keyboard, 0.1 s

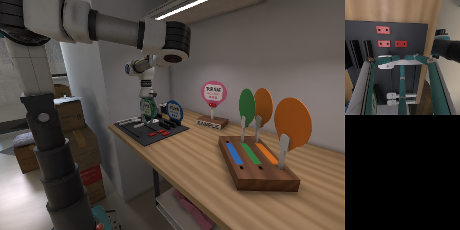R -155 316 844, -5 100 -5, -98 -6 -19, 20, tips 0 -16 199, 13 6 199, -16 9 199. Base. Camera 1209, -1 31 95, 100 4 0

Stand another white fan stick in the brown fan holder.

> d20 r3 s14 i1 e1 l3 x18
